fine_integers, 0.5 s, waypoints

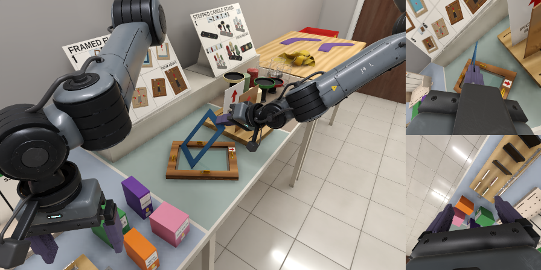R 598 -227 209, 2 3 -100, 25 -97 -3, 94. L 118 -28 153, -50 -71 -49, -35 68 -64, 2. Base. Camera 796 -18 589, -80 -8 -59, -10 99 0
59824,-22709,20937,-30845,-3928,-394,9400,11838,-2759,15298,1471,-22674,10385,170,0,0,0

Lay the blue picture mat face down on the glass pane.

59857,-22715,20955,-30839,-3935,-396,9400,15790,-4566,15126,-2063,-22003,8630,0,-4,2,0
